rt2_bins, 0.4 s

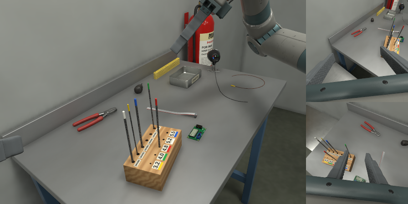R 507 -208 289, 49 43 -76, 45 -87 -20, 46. L 520 293 281, 54 -67 -51, -74 -67 11, 128. Camera 168 306 480, 56 -65 -51, -78 -62 -7

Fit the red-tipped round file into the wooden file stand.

0 103 195 131 91 152 117 163 128 129 128 128 128 128 0
